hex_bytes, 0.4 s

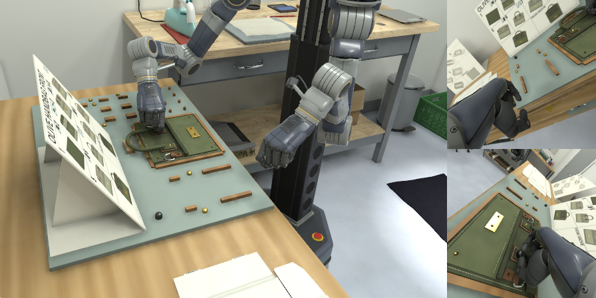R -169 616 1033, 0 100 0, 30 0 -95, 3, tips 15 34 106, 18 59 108, 6 44 64, -10 41 57, -21 40 52. L 149 565 792, 0 100 0, 87 0 49, 10, tips 18 -29 107, 17 -65 108, 7 -43 74, -10 -40 66, -21 -39 60. Base. Camera 640, 2 55 84, 100 -4 0

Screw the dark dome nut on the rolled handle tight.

8027F87FB7FE7FAB2CFFF8008008008008008008008097F48008008007FC80C7F6800800800800800800E40800800800800800800800800800800800800800800800800800800
